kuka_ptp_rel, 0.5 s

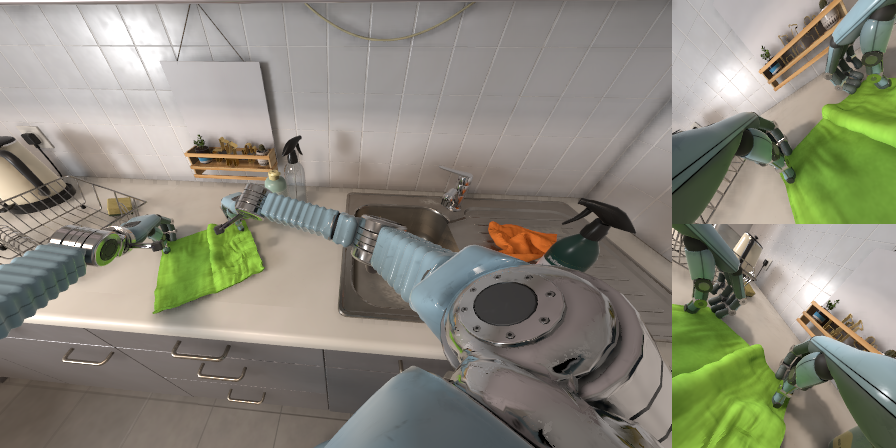R joints 50 37 -36 77 22 -54 42, 722 -168 18, 10 0 -100, 100 1 10, 28, tips 16 67 126, 25 111 127, 6 111 127, -11 112 123, -27 115 106. L joints 76 28 -73 48 64 -26 24, 765 21 18, 8 -4 -100, -91 40 -9, 27, tips 16 -68 126, 25 -112 127, 7 -111 127, -11 -112 123, -27 -115 106. Torso joints 414. Camera 104 -55 481, 58 -49 -65, -65 -76 0

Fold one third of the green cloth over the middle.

R: PTP_REL {A1 0.18, A2 -0.39, A3 -0.15, A4 -1.13, A5 0.18, A6 0.62, A7 -0.37}
R: GRIP(17.8)
R: SET_thumb({thumb_x 0.5, thumb_y 6.0, thumb_z 0.1})
R: SET_index({index_x -0.2, index_y -4.5, index_z -0.1})
R: SET_middle({middle_x 0.0, middle_y -4.2, middle_z 0.4})
R: SET_ring({ring_x 0.0, ring_y -5.1, ring_z 0.1})
R: SET_little({little_x 0.0, little_y -4.8, little_z 0.0})
L: PTP_REL {A1 -0.15, A2 -0.94, A3 0.09, A4 -1.79, A5 1.29, A6 0.52, A7 -1.76}
L: GRIP(18.3)
L: SET_thumb({thumb_x 0.2, thumb_y -4.8, thumb_z 0.8})
L: SET_index({index_x -0.3, index_y 5.2, index_z -0.2})
L: SET_middle({middle_x 0.1, middle_y 4.6, middle_z 0.0})
L: SET_ring({ring_x 0.0, ring_y 4.6, ring_z 0.2})
L: SET_little({little_x 0.5, little_y 4.7, little_z -0.3})
